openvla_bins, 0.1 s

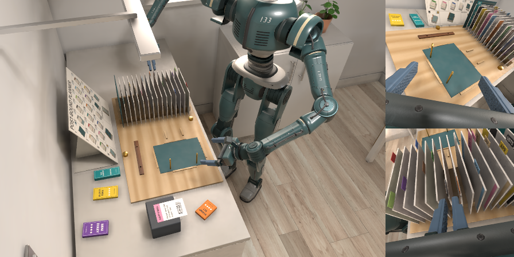R -209 -312 1735, 20 98 -8, -96 18 -21, 10. L 68 92 1373, -80 3 60, 41 -70 59, 110. Base. Camera 1199, 2 -70 -72

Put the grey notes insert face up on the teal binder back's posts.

129 133 128 129 128 128 23 128 128 128 128 128 128 255 128 128 128
